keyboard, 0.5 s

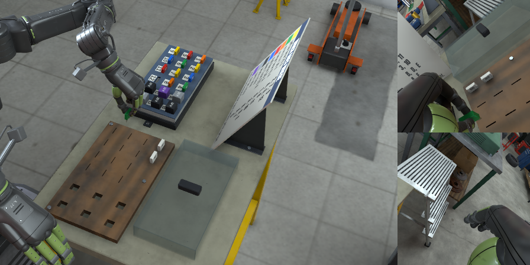R -226 856 494, 0 100 0, 90 0 -45, 96, tips 15 -12 123, 21 106 124, 4 106 125, -13 107 122, -28 104 102. L -121 1037 1023, 0 100 0, -93 -1 38, 0, tips 15 -37 124, 17 -56 125, 7 -44 67, -10 -40 59, -21 -40 54. Camera 1138, 5 73 68, 100 -7 0

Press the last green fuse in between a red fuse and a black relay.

R> w1 L> d34 r2 w102 q1 middle 0 0 -2 ring 0 -1 -1 little 0 -1 -2
